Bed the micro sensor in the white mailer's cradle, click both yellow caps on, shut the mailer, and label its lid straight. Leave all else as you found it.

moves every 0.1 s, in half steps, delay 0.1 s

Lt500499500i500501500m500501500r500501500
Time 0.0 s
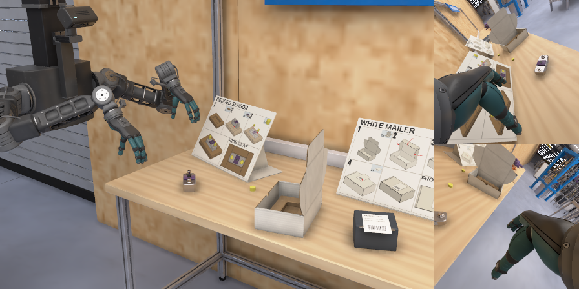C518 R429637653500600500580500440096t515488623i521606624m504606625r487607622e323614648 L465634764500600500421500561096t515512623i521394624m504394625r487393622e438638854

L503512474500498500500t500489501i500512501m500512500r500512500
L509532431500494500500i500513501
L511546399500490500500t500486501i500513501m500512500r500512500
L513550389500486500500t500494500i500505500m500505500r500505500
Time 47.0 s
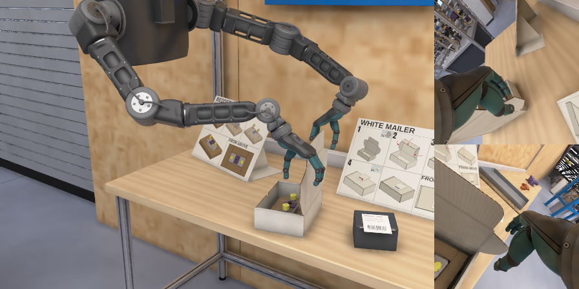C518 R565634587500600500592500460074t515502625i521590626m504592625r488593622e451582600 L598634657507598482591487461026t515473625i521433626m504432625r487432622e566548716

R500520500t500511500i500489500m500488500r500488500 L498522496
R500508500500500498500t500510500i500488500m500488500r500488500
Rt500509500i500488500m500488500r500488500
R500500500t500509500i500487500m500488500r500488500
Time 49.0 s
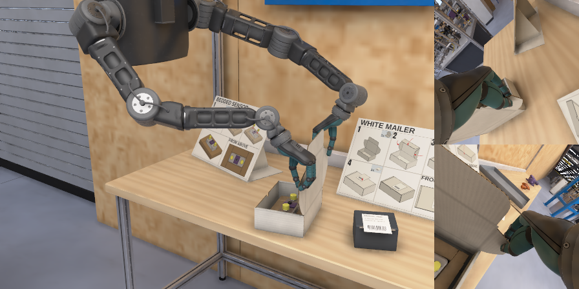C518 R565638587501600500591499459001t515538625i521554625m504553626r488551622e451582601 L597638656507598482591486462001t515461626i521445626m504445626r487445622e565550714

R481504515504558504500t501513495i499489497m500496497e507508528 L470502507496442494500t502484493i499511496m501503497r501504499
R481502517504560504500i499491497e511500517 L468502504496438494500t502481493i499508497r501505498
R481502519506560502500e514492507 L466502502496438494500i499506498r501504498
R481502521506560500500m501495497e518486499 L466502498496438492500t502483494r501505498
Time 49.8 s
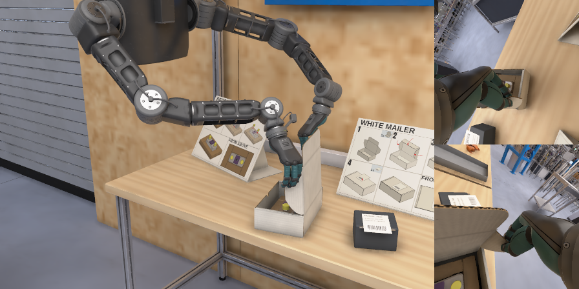C518 R558639593503600507535506406000t515539624i521552625m504553625r487549623e456581604 L586639657529595492589477539000t515461625i521448626m505446625r487446622e567545741

R487506529512558491500e522478497 L467506488492440490500
R487508529511560487500e520480497 L469508485490438490500e495500524
R487508529513560483500e514484495 L467510484490440490500m500501500r501502499e487522525
R487510529515558481500e510486494 L467512484487440489500e479544527
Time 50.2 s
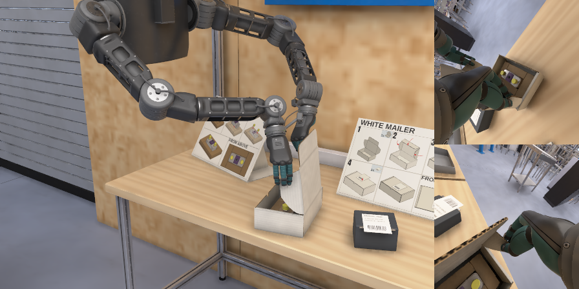C518 R556640598515598511495512401000t515539624i521552625m504553625r487549623e460577603 L580640655537593501563475574000t515461625i520448625m505446624r487447621e566543747

R489512529515558479500e502500502 L469512483485440489500e475554523
R489512529513554477500 L471514485483442489500
R487514525507538476500 L476516491485460485500
R483516517501518478500 L476518499487480483500
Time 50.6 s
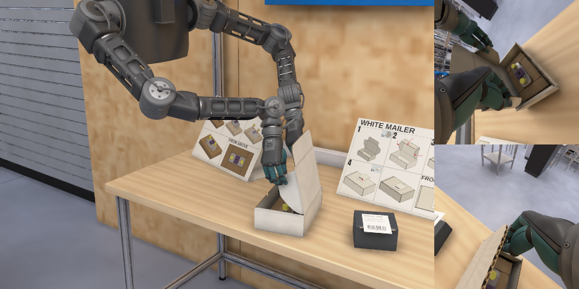C518 R554642603534594510459524412000t515539624i521552625m504553625r487549622e460577603 L575642652542590508525480595000t514461625i520448625m505446625r488447621e562553751

R483518511495506480500 L478518505491494480500
R483518511493500480500 L480520509491498480500
R480520509491498478500i500493498m500496499r500498499 L481522511491502478500
R478522509489496479500 L479526511493502476500t503483494r500499500
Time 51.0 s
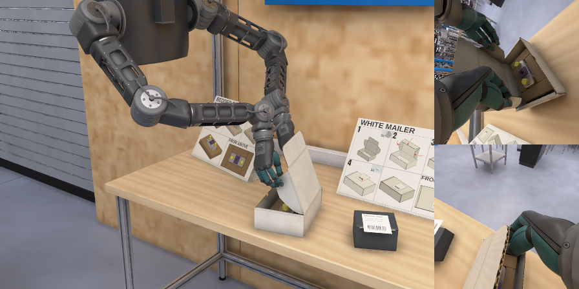C518 R551644606548588505456529415000t515539624i521552625m504553625r487548622e452582602 L571645652552585504514486598000t514461625i520447625m505446625r488448621e558559754

R480522507487496481500 L481528513495506476500
R482522505485492481500 L483526513497508476500
R484522505483490483500 L485526515497510476500
R484522503483490485500e476508491 L487526513499510476500
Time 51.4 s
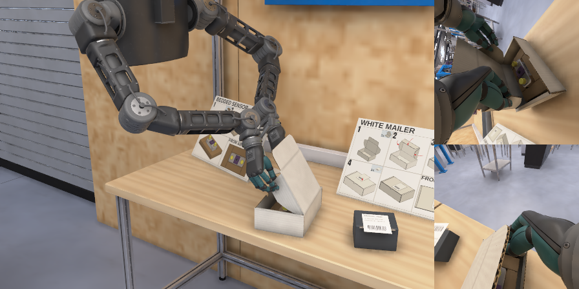C518 R548648607560580499463527411000t515538624i521552626m504553625r487548622e444587600 L568649654565576498516489598000t514461625i520447625m505446625r488447621e553565757

R490516502490494490500e488502493 L490520508499508484500
L496510504
L500504502502500498500
hold
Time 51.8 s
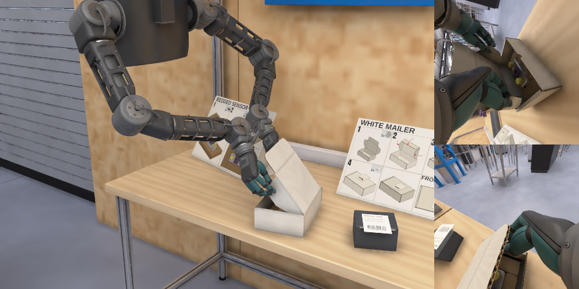C518 R545651607566575496469522408000t516538624i521552626m504553625r487547622e441588599 L567652655573568493520489597000t515461625i520447626m505446625r488447621e551568758

hold
Lt503487496i500506498
Lt501496499i500502499m499500500
L500502502t500501500i500499500m500499500r500499500
Lt500503500i500497500m500496500r500496500
Lt500504499i500495500m501494500r500494500
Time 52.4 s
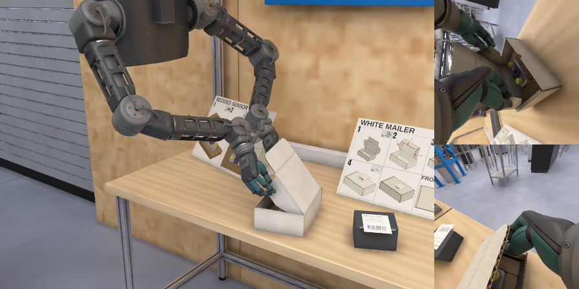C518 R545651607566575496469522408000t516538624i521552626m504553625r487547622e441588599 L566652655573568493520489597002t514463625i520446626m504446625r488446621e551568758

Lt501515499i500485500m500487500r500489500
Lt501530498i500473500m500477501r500478501
Lt502542496i500466500m500465501r500464501
Lt500529498i500471499m500472500
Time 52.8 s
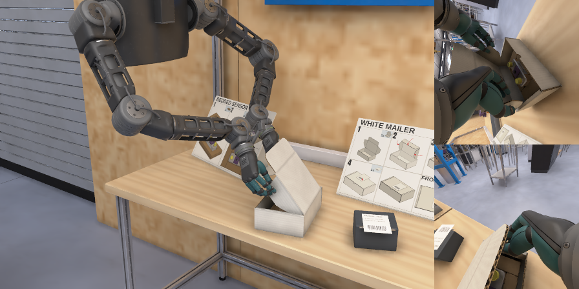C518 R545651607566575496469522408000t516538624i521552626m504553625r487547622e441588599 L566652655573568493520488597042t515484625i520426626m504427626r488429622e551568758

Lt500512499i500483499m500482499r500481499
Lt501499501
Lt500497501
Lr500499500
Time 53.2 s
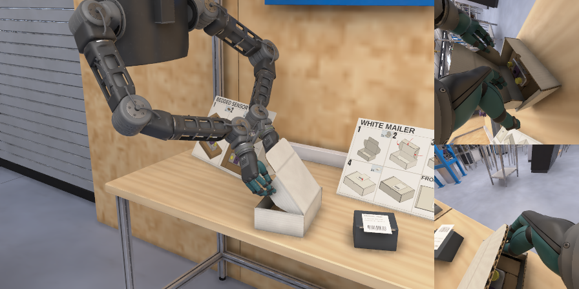C518 R545651607566575495469522408000t516538624i521552626m504553625r487547622e441588599 L567652656573568494520488597085t516504624i521404625m504404625r488404622e551568758

hold
L496494502
L484476507
L471458517
L474450543
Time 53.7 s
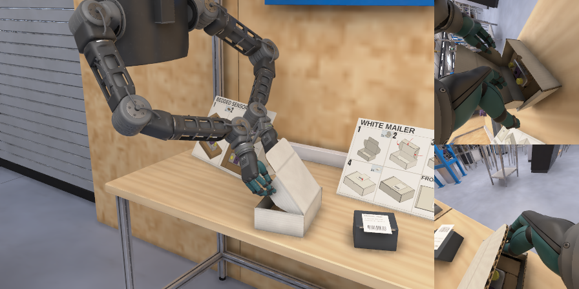C518 R545651607566575496469522408000t516538624i521552626m504553625r487547622e441588599 L564649656573568494520488597085t515503624i521403625m504403625r488403622e551567759

L487454563500502500500
L498478538502514494500
L498504494504528490500e508486502
L500520464503546484500
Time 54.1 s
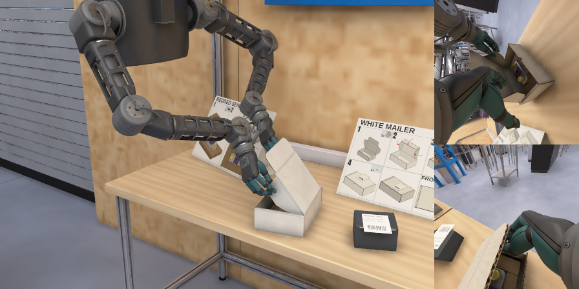C518 R545651607566575496469522408000t516538624i521552626m504553625r487547622e441588599 L562642665574566490525487596085t515503624i521403625m504403625r488403622e551559768

L506524462505558480500
L511524477507566478500
L515520489507566478500
L520516505507566478500
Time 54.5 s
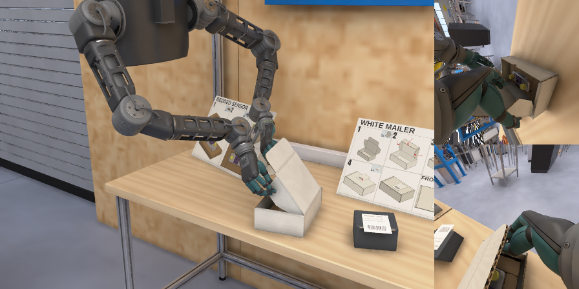C518 R545651607566575495469522408000t516538624i521552626m504553625r487547622e441588599 L563646657573556461559477577085t515503624i521403625m504403625r488403622e553559765

L522514509507566478500
L525514515507568478500
L527512517507568478500
L529512521507566478500
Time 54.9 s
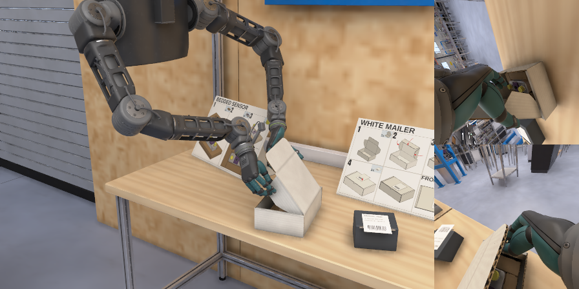C518 R545651607566575495469522408000t516538624i521552626m504553625r487547622e441588599 L567649657556548432583462541085t515503624i521403625m504403625r488403622e554555766

L531510521507566478500
L531510523507566480500
L533510522507566480500
L533508520507566478500
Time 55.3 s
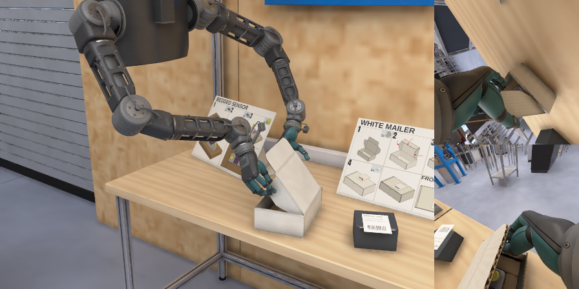C518 R545651607566575495469522408000t516538624i521552626m504553625r487547622e441588599 L572651661527545415585447499085t515503624i521403625m504403625r488403622e555555764

L531508519505560478500
Rt500514495i499493497m500496498 L519506513503538486500
L506504506502516496500
L500500500
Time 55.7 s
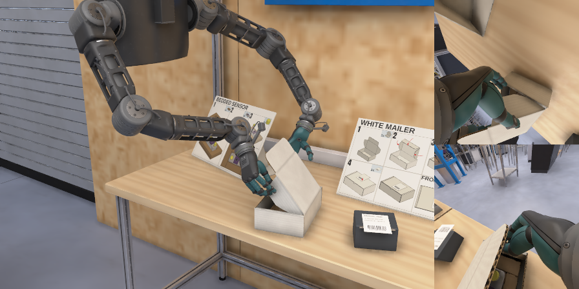C518 R545651607566575495469522408000t516538624i521552626m504553625r487547622e441588599 L576652664501545411571437469085t515503624i521403625m504403625r488403622e557557759

hold
hold
hold
L497504486502496500500
Rt500512496i499494498 L496510468502494502500
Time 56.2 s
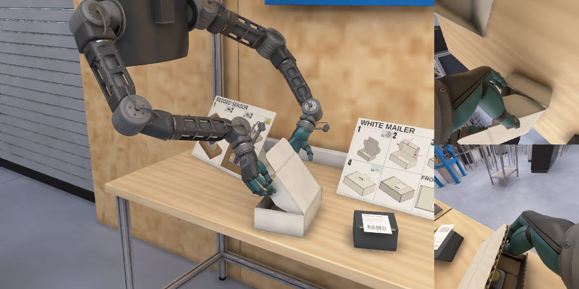C518 R545651607566575495469522408000t515538624i521552625m504553625r487547622e441588599 L576652664501546411571438469085t515503624i521403625m504403625r488403622e557557758

Rm500497498 L496512458
L498514460
L498516462
Ri500494498 L498516464t500492500i500507500m500506500r500506500
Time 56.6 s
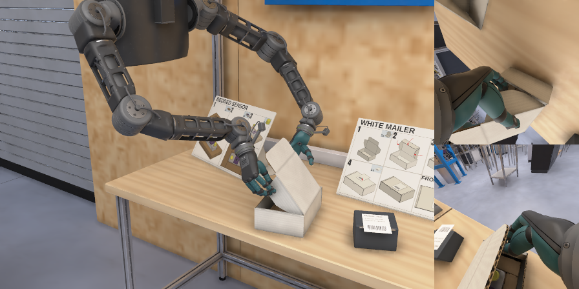C518 R545651607566575495469522408000t515538624i521552626m504553625r487547622e441588599 L576654657503546411573438470085t515503624i521403625m504403625r488403622e558560753

L499510476t500486500i500513500m500512500r500512500
L500504492500498498500t500486500i500513500m499512500r500512500
Lt500494500i501511500m499512500r500511500
Rt500509497i499496498m501497499 Lt500500501m500505500r500505500
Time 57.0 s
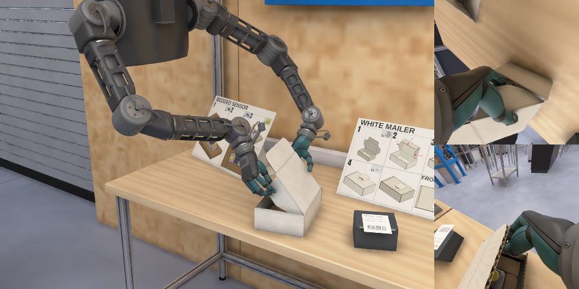C518 R545651607566575495469522408000t515538624i521552626m504553625r487547622e441588599 L575657651503546411573438470062t515491624i520415625m504413625r488413622e558562748

Rt500503499i500498499m500499499 Lt500499500i500501500m500501500r500505500
R500500502t500499500i500501500m500501500r500501500 Lt500493500i500501500r500504500
Rt500497500i500503500m499503500r500504500 Lt500488499i500503500m500500499
Rt500495500i500505500m500505500r500505500 Lt500486499i500506500m500502500
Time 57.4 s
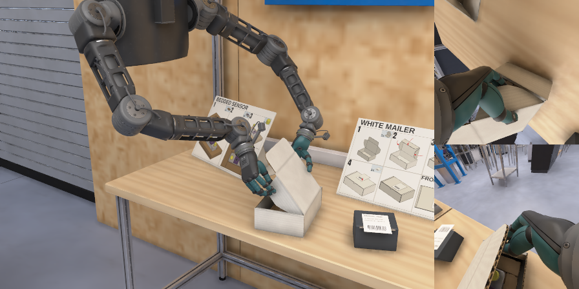C518 R545651607566575496469522408001t515537624i521553626m504554625r487547622e441588599 L575657652504546411573438471058t515491624i521418625m504418625r488420622e558562749

Rt500490500i500514500m500510500r500515500
Rt500493500i500514499m500511500r501518499 Lt501487499i500508499m500503500r500502500
Rt500496500i500508500m501510500r501512499
Ri500500499m501503500r500505500
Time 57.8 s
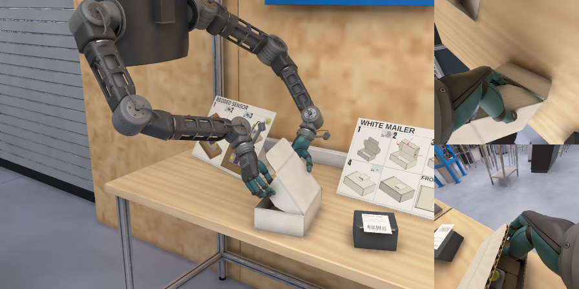C518 R546651607566575496469522408020t515529624i521565626m503563625r487561621e441588599 L575656651504546411573438471055t515489624i521419625m504420625r488422622e558562749

Ri500497500m501499500r500500501 Li500506500
Rm500497500
R498500500r500499500
R494496502
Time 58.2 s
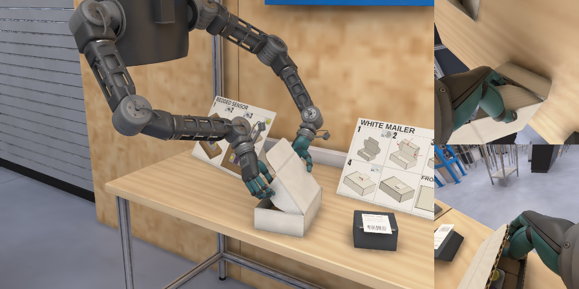C518 R546651607566575496469522408022t515529624i521565625m504566625r488566622e441588599 L575656651504546411573438471054t515489624i521419625m504421625r488424622e558562749

R482478507m500499500
R468458510
R451450488e441512477
R448450460498496500500t500494500i500507500m500507500r500507500e423516478
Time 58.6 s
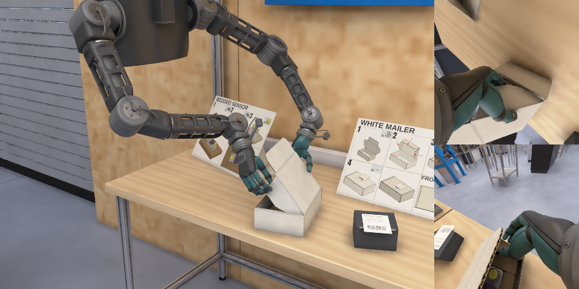C518 R542646608566575496469522408021t515529624i521565625m504564625r487565621e438588597 L575656651504546411573438471054t515489624i521419625m504421625r488424622e558562749

R483454431492482506500t500492500i500508500m500509500r500508500e450496466
R536452418487466513500e500468452
R584450420481454517500e544448450 L500502502
R603450435479446521500r500501500e566440459
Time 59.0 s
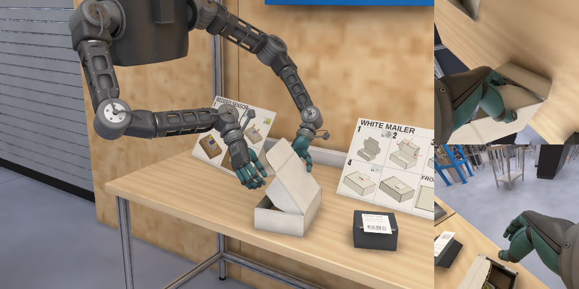C518 R539637597562578500479517404035t515522624i521572625m504572625r487572622e430587590 L575657651504546411573438471054t515489624i521419625m504421625r488424622e558562749

R604452455477440523500e571438469
R593454471477436523500e565440477
R574462496475436523500e555444483
R557468519475436523500e549450488
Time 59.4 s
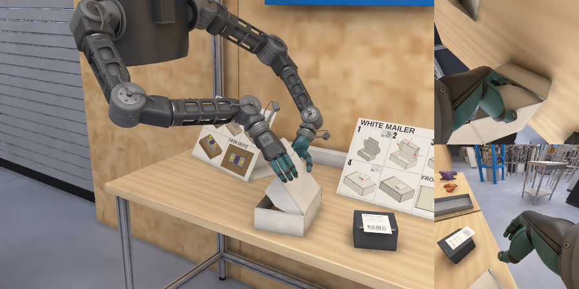C518 R559627587547588509519500402037t515521624i521573625m504573625r487573622e443575583 L575657652504546411573438471054t515489624i521419625m504421625r488424622e558562749

R538476548475436525500
R519480567475436525500
R499488594477436525500
R481494613477438523500e520478499
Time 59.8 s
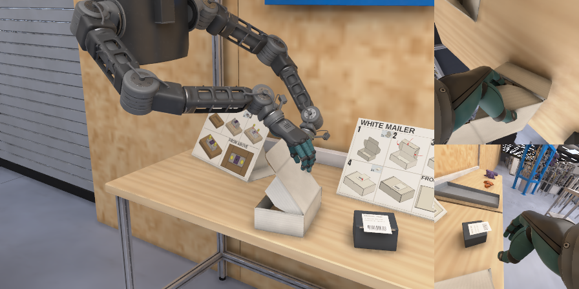C518 R567622594526596509561491421037t515521624i521573625m504573625r487573622e452566581 L575657652504546411573438471054t515489624i521419625m504421625r488424622e558562749

R470498626477438523500e522478503
R466500622477444521500e527482511
R476502579487464515500
R490502533
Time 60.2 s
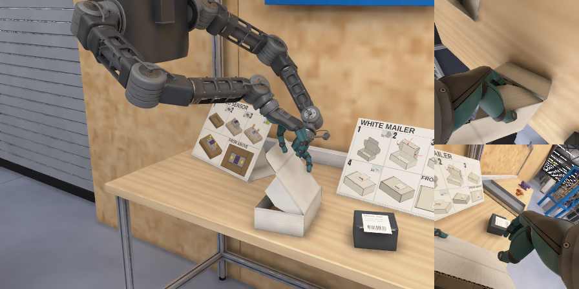C518 R561621618508600500589493455037t515521624i521573625m504573625r487573622e456562582 L575657652504546411573438471054t515489624i521419625m504421625r488424622e558562749

R498500500500498502500
R500500500
hold
hold
hold
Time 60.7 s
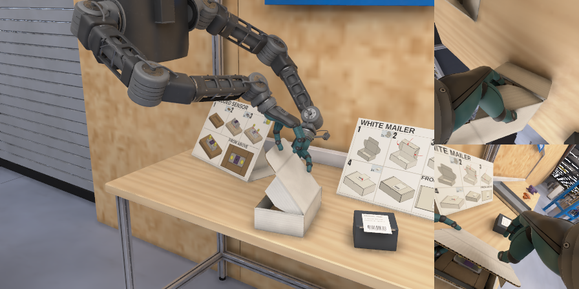C518 R560621622505600498592494461037t515521624i521573625m504573625r487573622e457561583 L575657652504546411573438471054t515489624i521419625m504421625r488424622e558562749

hold
R486512501500500498500
R470524503498502496500
R455534512496500490500
R453536518493500484500
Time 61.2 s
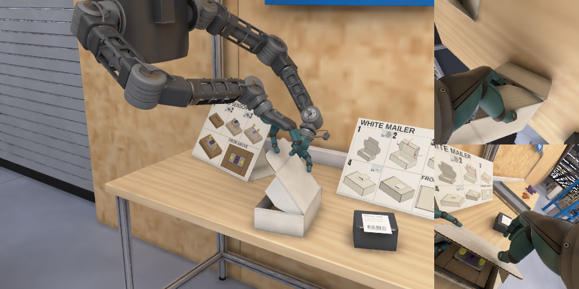C518 R556624622507600497592492461037t515521624i521573625m504573625r487573622e455563582 L575657652504546411573438471054t515489624i521419625m504421625r488424622e558562749

R455542518493500482500
R461544516493500484500e470528501 Lt503489499
R475544513496500490500t499495501e480522505 Li499510499r500502500
R486542507496500494500t498492501e490518508
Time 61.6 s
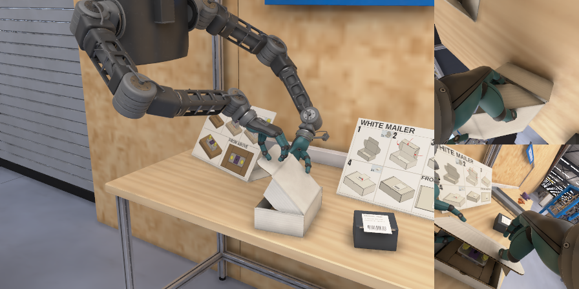C518 R549631625519598492590480462031t516527623i521573625m504573625r487573622e448569581 L575657652504546411573438471053t516487624i522416625m504421625r488423622e558563749

R498540500t498491501 Lt501492499
R506540496t498489501
R514536493 Lr500499500
R518530491500500502500t498493501
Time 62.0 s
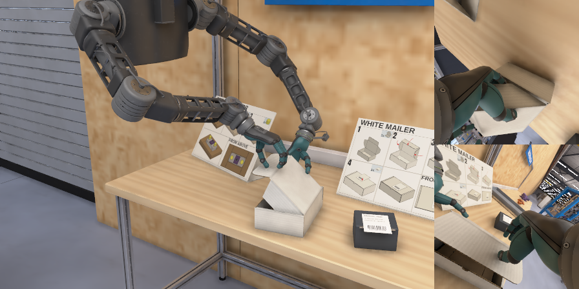C518 R549637625521598492590478462037t516521624i521573625m504573625r487573622e447572583 L575658652504546411572437471053t516486624i522415625m504421625r488425622e558563749

R520526491502500504500t498495501
R519524489502500506500t498498501
R517526489502500506500t498501501
R517526489502502506500t498503500
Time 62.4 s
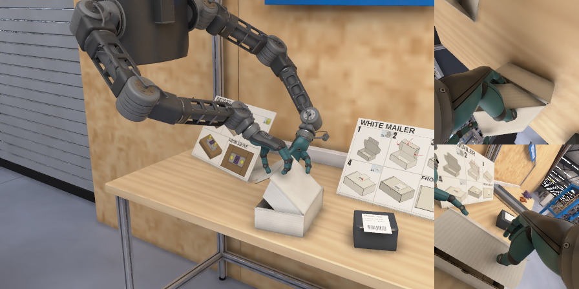C518 R552641624517598493591482462044t515514625i521573625m504573625r487573622e449572585 L575658652504546411572437471053t516487624i522416625m504421625r488425622e558563749

R519526489502502506500t498506500
R519522489500500506500t499507500
R514516491t499508500
R508508494500500500500t500509499
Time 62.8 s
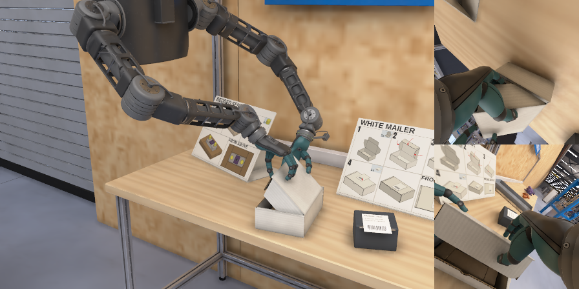C518 R555645623512599495591487461044t514514625i521573625m504573625r487573622e452572588 L575657652504546411573438471053t517487624i521417625m504421625r488425622e558563749

R504504496t500509499 Lt499490499
Rt501509499
Rt501509499
hold
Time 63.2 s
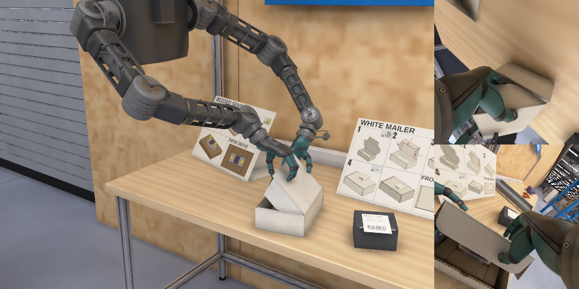C518 R556645623512599495591487461040t514518625i521573625m504573625r487573622e452572588 L575657652504546411573438471053t517488624i521418625m504421625r488425622e558562749

Rt501509499
hold
Lt498489499i500508500
Rt501507499
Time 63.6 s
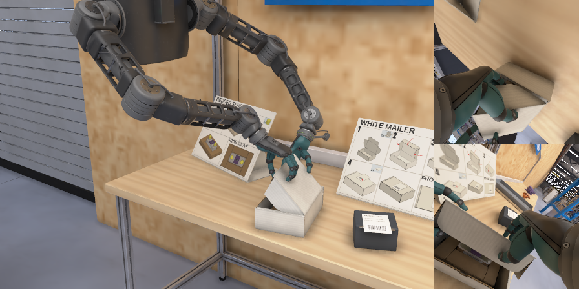C518 R556646623512599495591487461037t514521624i521573625m504573625r487573622e452572588 L575657652504546411573438471053t517488624i520419625m504421625r488425622e558562748

Rt502507499 Lt498490499i500507500
R502502500498502498500 Lt499495500i500503500
R500504506498504498500 L500498502t500501500i500499500
L500498504t500502500i500497500m500497500r500497500
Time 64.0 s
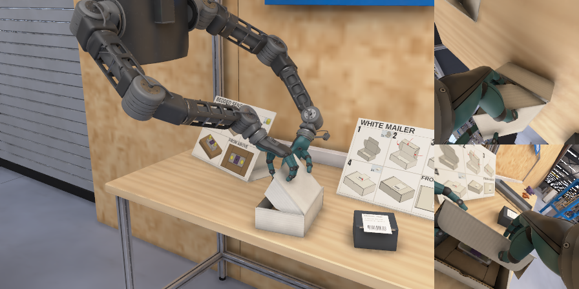C518 R555646623513599495591486460037t514522624i521573625m504573625r487573622e452573588 L575657652504546411573438471054t517489624i521418625m504421625r488425622e558562748

Rm500499500 L502496506t500504500i500496500m500495500r500495500
L503490526t499512500i500488500m500486500r500484500
R502504504500500498500t503505499 L506478550i500486500m500487501r500483500
R496512506498500490500t503504500i500499501m500498500e494506502 L507470570t499508500i500488500
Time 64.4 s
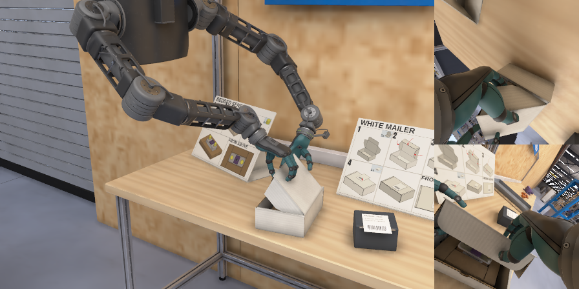C518 R555646623513599494590486460037t514522624i521574625m504574625r487573622e452573589 L575655655504546411573438471071t517497625i521409625m504412625r488414622e558561750

R487522511491500480500i500498501e482518505 L508468574t499502500i500498500
R479532513489500475500e472530509 L505476556i500503500
R477536513487500473500m500498500e471538515 L501490528
R480538509487500471500e473536521 Li500502500
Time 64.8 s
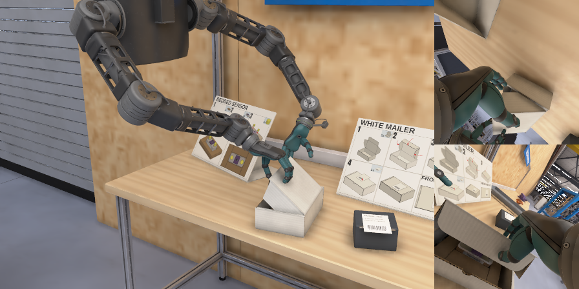C518 R553649624527596488587471461038t515521625i521574626m504574625r487573622e449576590 L577650668504546412573438471081t516501624i521404625m504406626r488405622e557554761

R482538509487500471500i500498499
R484540509489500471500t503505499i500497499
R486540507489500473500t503504499i500499499m500499500r500501500
R486534507498500494500t503495500i500508500m500508500r500509500
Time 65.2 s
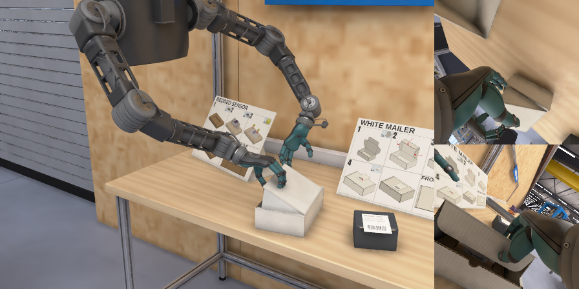C518 R550656626545587480579450464038t515521625i521573626m504573626r487573622e444583594 L577650668504546411573438471081t516501624i521405625m504406626r488405622e557554762

R488526507511500525500t502493500i500510500m500509500
R492518504520500541500t502493499i499509499m500508499e513482483 L502498498
R492518504520500541500t501496499m500505499
R490522506514500531500t498498500r500501500
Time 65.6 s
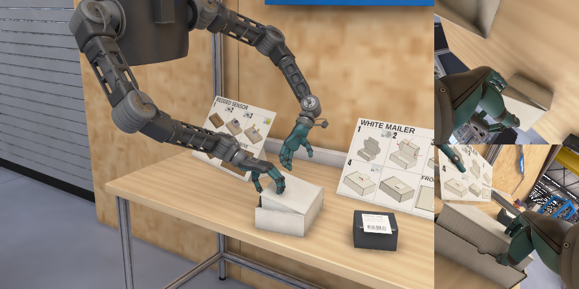C518 R547661627531594486586466461056t517513624i521583625m504584625r487582622e444584595 L577650668504546411573438471081t516501624i521405625m504406626r488405622e557554762

R490522504509500520500i500499500m500499500
R494522504505500512500i501497501
R496522502504500508500m500495500
R496520502m500494500
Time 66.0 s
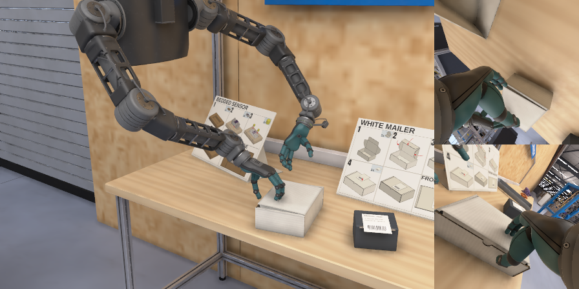C518 R545665628519598491589479460059t515512624i521584625m504586625r487582622e446582595 L577650667504546411573438471081t516501624i521405625m504406626r488405622e557554762

Ri500497500m500495501
Ri500497500
R498504500500500502500m500495501
R498504500
Ri500501500m501495500
hold
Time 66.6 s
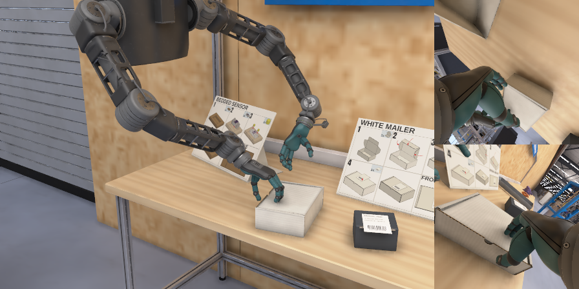C518 R545667628518598492589480460055t515512624i521581626m504583626r487582622e446583596 L577650667504546411573438471081t516501624i521405625m504406626r488405622e557554762

Rm501495500
L498500502
Rm500495500 L498502504
hold
L498502502
Rm500494500 L498500500
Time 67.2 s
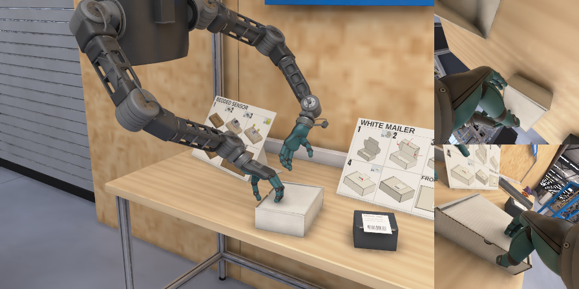C518 R545667628518598492589480460056t515512624i521582626m504583626r487582622e446583596 L577650668504546411573438471081t516501624i521405625m504406626r488405622e557554762

hold
R496498502t500498500i500502500m500497500r500503500
R496474502
R498444492500500500500t500508500i500491500m500491499r500491500e496478464 L496494494500494506500t499492500i500509500m500508500r500508500
R496420466498498496500t500512500i500488500m500494500r500488500e485464441 L487478471499474520500t499488500i500513500m500512500r500511500
R485418435496496496500t500512500i500488500m500494500r500488500 L478462449498454534500t500489500i500512500m500512500r500511500
